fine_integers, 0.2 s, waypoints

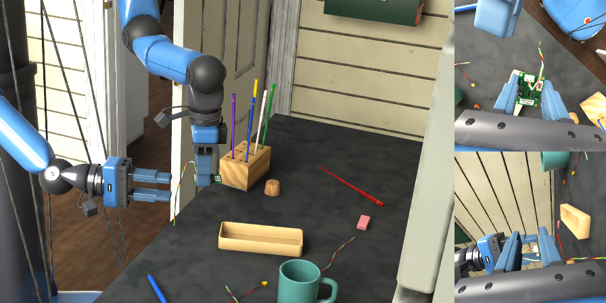R 442 -158 155, 94 33 0, 0 0 -100, 30. L 484 -74 157, 0 0 -100, -52 85 0, 39. Base. Camera 1034 -1180 799, -37 82 -43, 90 43 5
44179,-15787,15529,-13509,9553,-9548,3033,48388,-7409,15707,-8466,30208,-18,3873,0,0,0

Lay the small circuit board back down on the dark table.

44179,-15809,15541,-13512,9553,-9555,3033,47675,-5533,14996,-4448,31063,-9,116,-15,1,0
